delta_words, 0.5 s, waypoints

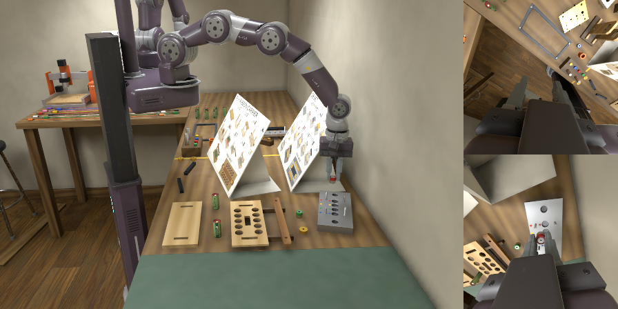R 302 513 1030, -1 100 1, 98 1 -18, 19. L -239 281 1779, -2 100 -1, 47 0 -88, 52. Base. Camera 1488, -1 39 92, 100 3 0

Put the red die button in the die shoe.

R right 12 down 48 near 4 cw 4 tipright 1 close 10 L right 110 down 90 near 10 tipaway 1 ccw 3 tipright 1 close 10
